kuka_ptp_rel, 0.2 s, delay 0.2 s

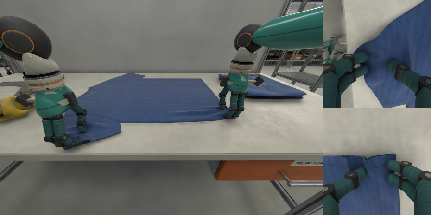R joints 72 45 -68 66 79 -80 -146, 561 -244 817, 0 -2 -100, -100 -1 0, 31, tips 0 -25 144, 12 23 146, -12 23 146. L joints 73 63 -81 103 -99 70 56, 437 245 817, 1 0 -100, 100 0 1, 31, tips 0 25 145, 12 -23 146, -12 -22 146. Torso joints 483. Base. Head 0 32. Camera 197 0 1061, 85 0 -53, 0 -100 0

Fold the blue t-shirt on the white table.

R: GRIP(25.4)
R: SET_thumb({thumb_x 0.0, thumb_y 10.5, thumb_z -2.7})
R: SET_index({index_x 0.0, index_y -9.4, index_z -1.8})
R: SET_middle({middle_x 0.0, middle_y -9.1, middle_z -1.8})
L: GRIP(26.4)
L: SET_thumb({thumb_x 0.0, thumb_y -8.5, thumb_z -2.4})
L: SET_index({index_x 0.0, index_y 8.3, index_z -1.7})
L: SET_middle({middle_x 0.0, middle_y 8.6, middle_z -2.5})
